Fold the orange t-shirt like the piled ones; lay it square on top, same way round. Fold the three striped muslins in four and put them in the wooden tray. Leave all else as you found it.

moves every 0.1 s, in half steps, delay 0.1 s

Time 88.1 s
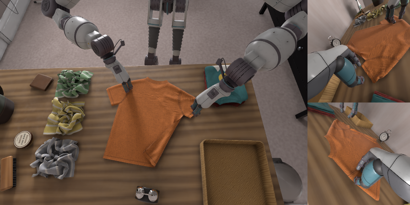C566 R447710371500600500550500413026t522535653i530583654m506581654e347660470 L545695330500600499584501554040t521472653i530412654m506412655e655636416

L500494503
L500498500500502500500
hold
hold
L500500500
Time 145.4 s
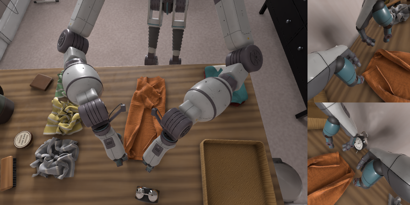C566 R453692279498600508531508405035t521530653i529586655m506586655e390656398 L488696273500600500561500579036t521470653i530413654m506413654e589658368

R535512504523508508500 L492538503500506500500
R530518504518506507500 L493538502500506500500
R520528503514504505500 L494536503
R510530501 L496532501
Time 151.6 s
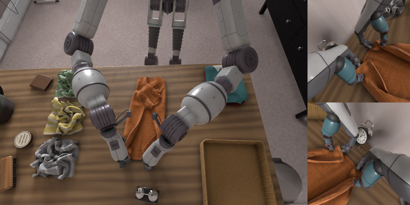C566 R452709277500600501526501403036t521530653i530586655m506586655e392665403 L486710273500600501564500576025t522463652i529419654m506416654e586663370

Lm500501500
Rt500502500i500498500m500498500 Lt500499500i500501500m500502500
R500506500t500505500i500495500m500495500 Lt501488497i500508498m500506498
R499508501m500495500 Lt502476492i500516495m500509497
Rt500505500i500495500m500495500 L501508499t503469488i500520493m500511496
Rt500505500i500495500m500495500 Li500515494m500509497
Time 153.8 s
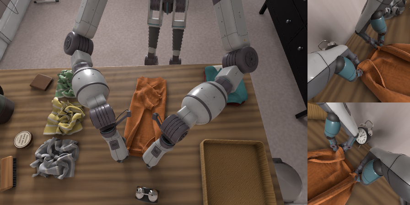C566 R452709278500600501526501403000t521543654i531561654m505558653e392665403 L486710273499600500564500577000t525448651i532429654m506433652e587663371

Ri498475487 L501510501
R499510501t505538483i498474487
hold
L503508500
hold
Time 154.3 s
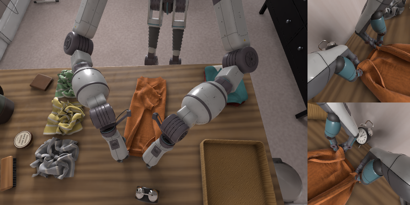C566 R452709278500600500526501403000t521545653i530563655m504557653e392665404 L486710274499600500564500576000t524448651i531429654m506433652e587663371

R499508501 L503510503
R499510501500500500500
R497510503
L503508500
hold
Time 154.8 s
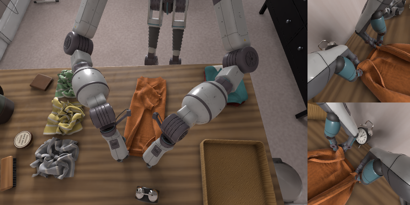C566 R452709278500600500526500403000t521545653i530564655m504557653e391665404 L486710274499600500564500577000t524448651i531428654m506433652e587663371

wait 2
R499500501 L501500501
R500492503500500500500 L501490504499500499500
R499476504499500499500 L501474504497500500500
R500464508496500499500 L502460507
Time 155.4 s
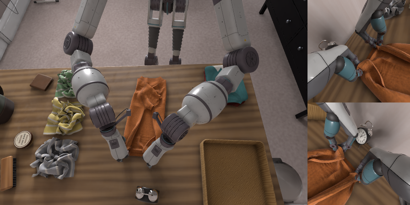C566 R452708279500600500526500403000t521545653i530563655m504557653e391665404 L486709274500600500564500576000t524448651i531429654m506434652e588663371

R500450511 L500448511497500503500
R502450516496500499500 L502448516497500503500
R503448517 L502448518496500501500
R502452521496500499500 L502448521497500503500
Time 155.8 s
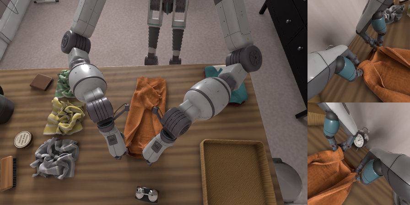C566 R452700280501600497526497403000t521545653i530563655m504557653e388664405 L487700276498600498564503576000t524447651i531429654m506435651e591661371

R502450524 L502450527497500503500
R503454528497498497500 L505452530
R506454531499498499500e476488510 L505454532499500501500
R505458535497498500500 L505456535497500503500
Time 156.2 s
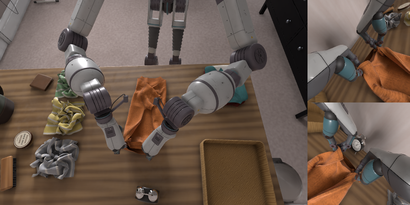C566 R453690285502600494526494404000t521545653i530564655m504557653e384662407 L487690281497600495564506577000t524447651i531429654m506435651e595660372

R503458537497500500500 L505460538e528490508
R505462538497500497500 L505460541499500501500e527490507
R505464541497500497500 L505460541499500501500e526490508
R505468544 L503466545497498503500e526496511
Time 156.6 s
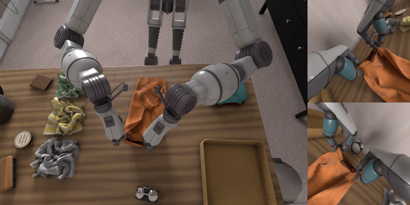C566 R454681292502600492526492404000t521545653i530564655m504557653e379661410 L488681288495600493564509576000t524447651i531429654m506435651e600658373

R506468545497498500500 L506468545
R506470545 L505470547499500501500
R506472548496500499500 L506472548499500501500
R504476548 L506476551497500503500
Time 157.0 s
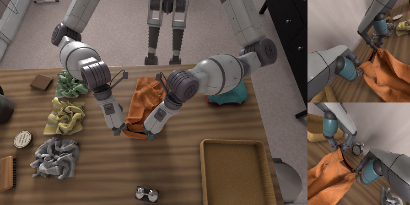C566 R455676300503599490527489404000t521545653i530564655m504557653e375661414 L489675296494599491563511577000t524447651i531429654m506435651e605657376

R505480547499500499500 L505480549
R506482542499498499500 L505482544499500501500
R505486532 L503486534
R502492524 L502492524501500501500
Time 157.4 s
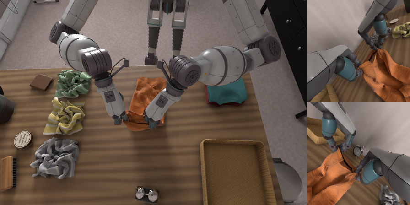C566 R456670310504599487527486405000t521545653i530564655m504557653e371661419 L490670307492599489563514577000t524447651i531428654m506435651e610658379

R502496513500500500500 L502496513501500501500
R501500504
hold
hold
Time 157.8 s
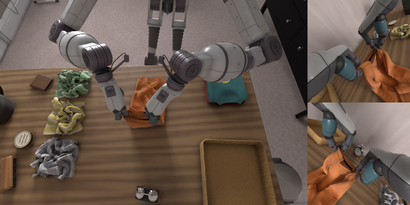C566 R456669313504599486527486405000t521545653i530564655m504557653e370661421 L491668310491599489562514577000t524447651i531428654m506435651e611658380

hold
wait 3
R499500499 L497500497
R494500497 L496500496 B498501501
R491500494 L491500494 B497502502
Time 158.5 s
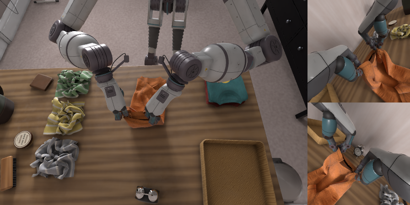C566 R456669313504599487527486405000t521545653i530564655m504557653e370661420 L491668310491599489563514577000t524447651i531428654m506435651e611658379

R489500495 L490500493 B495502502
R487498493500502500500 L486498492499502501500 B494502502
R481500490 L481500488 B493503503
R479500488500502500500 L477498486 B492504504
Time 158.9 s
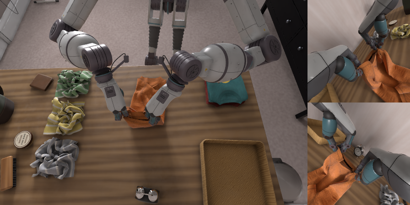C566 R456669313504599487527486405000t521545653i530564655m504557653e371661422 L491669310491599489562514577000t524447651i531428654m506435651e611658380

R477500486 L477500483500502500500 B491504505
R476500485500502500500 L476500482 B489505505
R473498485e487488504 L473500482500502500500 B488505505
R469498483500504500500 L470498482499502499500 B488506505
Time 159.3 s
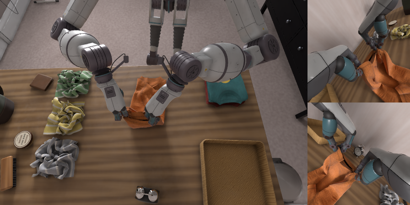C566 R456669313504599487527486405000t521545653i530564655m504557653e373660424 L490669310491599489562514577000t524447651i531428654m506435651e610658382

R467498482 L467498479 B487506506
R464502479 L464500476500504500500 B486507507
R464502476500502500500 L464502474 B485507507
R463498478497504500500 L463498475499504501500 B485507507
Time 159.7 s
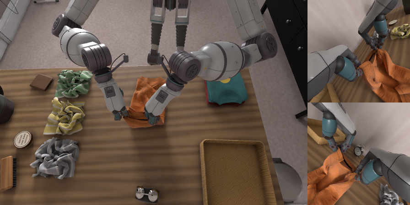C566 R456669313504599487527487405000t521545653i530564655m504557653e375658427 L490668310492599489562514577000t524447651i531428654m506435651e608658385

R463498478497504500500 L461498474 B484507508
R459500477500504500500 L460500472e463490478 B484507508
R459500477 L460500472500504500500 B483507508
R459500477500504500500 L460500472 B483507507
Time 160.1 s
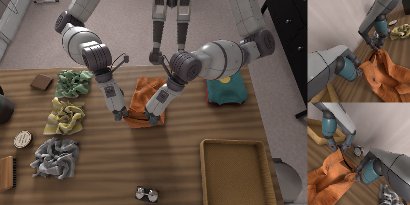C566 R456669313504599487527486405000t521545653i530564655m504557653e379657431 L491668310491599489562514577000t524447651i531428654m506435651e607657388

R459502477 L460500472 B483508508
R459500477 L459500474499502501500 B483508508
R460500475500504500500 L459498471497504500500 B483508508
R461500477 L461500471 B484507508
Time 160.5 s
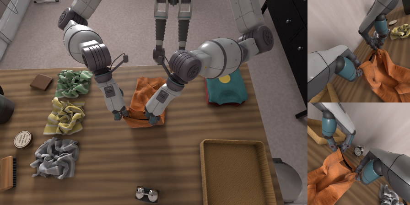C566 R456669313504599487527486405000t521545653i530564655m504557653e383655434 L490668310491599489562514577000t524447651i531428654m506435651e605656392

R461498477499504501500 L459498474500504500500 B485507507
R460498478 L463502475 B485507507
R463500478499502499500 L463500475 B485507507
R464500479499504499500 L467500476497502500500 B485506507
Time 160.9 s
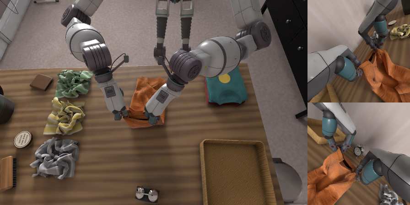C566 R456669313503599487527486405000t521545653i530564655m504557653e387654438 L490668310491599489563514577000t524447651i531428654m506435651e602654396

R469500481 L469498478 B486506506
R470500482 L469500478499502501500 B487506506
R471500483500502500500 L470498479500502500500 B489505506
R474502483 L474500481500502500500 B490505505
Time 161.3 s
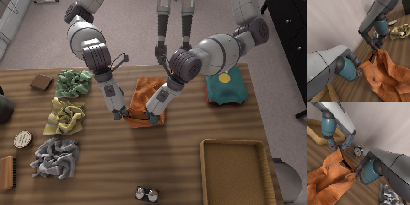C566 R456669314504599486527486405000t521545653i530564655m504557653e391653441 L490668310491599489562514577000t524447651i531428654m506435651e600653401

R477502486 L477500483 B491504504
R479500488500502500500e494490497 L480502486500502500500 B491504504
R481498490 L483498489 B492503504
R486498492500502500500 L484498490 B494503503
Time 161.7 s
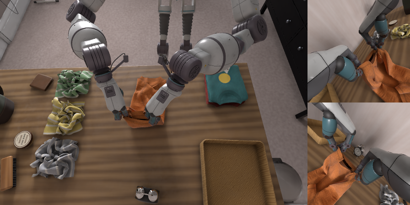C566 R456669313504599486528486405000t521545653i530564655m504557653e394651442 L490669310491599489562514577000t524447651i531428654m506435651e599651403

R490500493 L489500492 B496502502
R493500493 L493502493 B497502501
L496502496
R497500500
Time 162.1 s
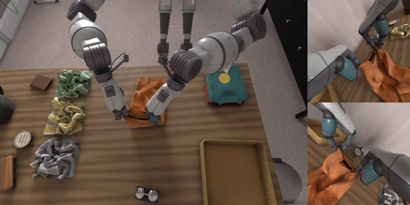C566 R456669314504599487527486405000t521545653i530564655m504557653e395651443 L491669310492599489562514577000t524447651i531428654m506435651e598650405

hold
hold
hold
hold
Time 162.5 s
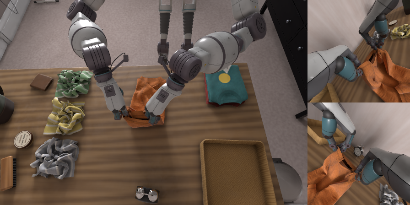C566 R456669314504599486527486405000t521545653i530564655m504557653e395650443 L490668310492599489562514577000t524447651i531428654m506435651e598650405

hold
R500496508 L503496508
R500494517 L505492518499500501500
R500488531497500500500 L509488528
R503484540 L512486537497500503500
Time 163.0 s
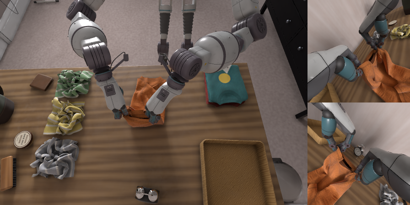C566 R456669315504599486527486405000t521545653i530564655m504557653e394650444 L491668312491599488562515577000t524447651i531428654m506435651e599651405

R504482548496498499500 L515482545
R502484552 L516484552497500503500
R502490555497500497500 L514488555
R505496555499500499500 L509496556497500503500
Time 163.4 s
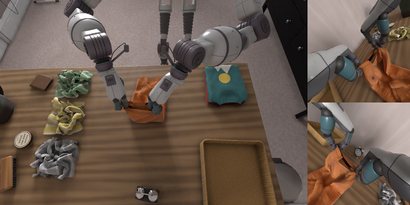C566 R457665324505599483528483405000t521545653i530564655m504557653e389651451 L494664320489598486562517577000t524447651i531428654m506435651e605654408

R508502555497498500500 L506502556
R505502555497498500500 L508506555500500503500
R506506556497500497500 L506508556499500501500e530518521
R505510555497500497500 L506512556497498503500e529520522
